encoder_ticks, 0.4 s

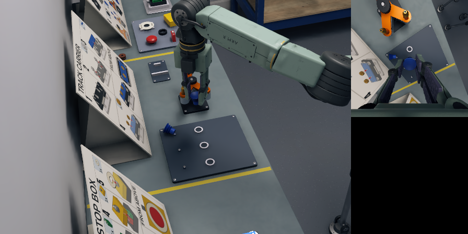R joints -44 116 79 90 64 100 73, 731 -51 140, 1 1 -100, -83 55 0, 28. Torso joints 585. Camera 929 915 923, -11 -75 -66, -97 21 -8
1546,3367,2949,3068,2780,3184,2883,28,585

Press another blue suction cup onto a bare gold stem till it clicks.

1620,3386,2903,3097,2747,3209,2758,0,584
